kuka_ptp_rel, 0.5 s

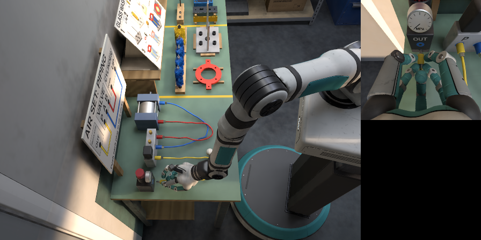R joints -41 68 105 28 -44 140, 568 332 59, 74 20 -65, -36 -70 -62, 22, tips 0 -24 147, 23 -7 147, 5 11 150, 13 -17 93, -12 -2 150. Torso joints 859. Base. Camera 355 636 1150, 20 -47 -86, -96 -29 -6

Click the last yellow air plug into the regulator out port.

PTP_REL {A1 0.70, A2 -0.74, A3 -1.38, A4 0.55, A5 2.86, A6 -1.65}
GRIP(6.9)
